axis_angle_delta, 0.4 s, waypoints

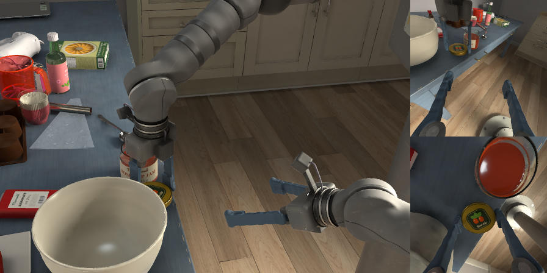R 614 84 37, 0 0 -100, -64 -77 0, 81. L 410 142 74, 62 -61 -50, -70 -71 0, 124. Camera 550 833 694, -4 -83 -56, -100 2 5

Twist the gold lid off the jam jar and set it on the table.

right position: 0.0 0.0 -2.4; rotation: -0.03 -0.99 0.13 0.3; gripper: 7.1
left position: 0.1 0.0 0.0; rotation: -0.79 -0.59 -0.20 0.1
